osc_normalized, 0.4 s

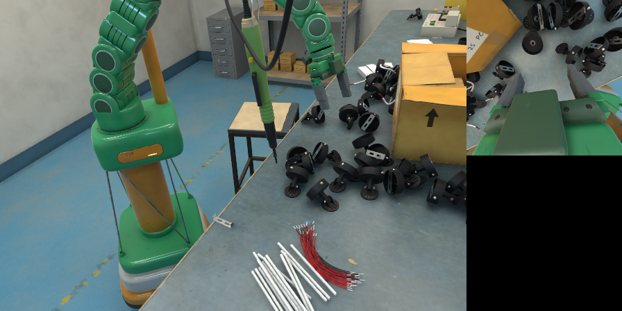R 388 658 170, 33 16 -93, 40 -92 -2, 88. Camera 1276 186 663, -82 13 -56, 24 96 -12

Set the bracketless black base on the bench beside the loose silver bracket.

[0.156, 0.234, -0.337, 0.042, -0.151, 0.175, -0.87]
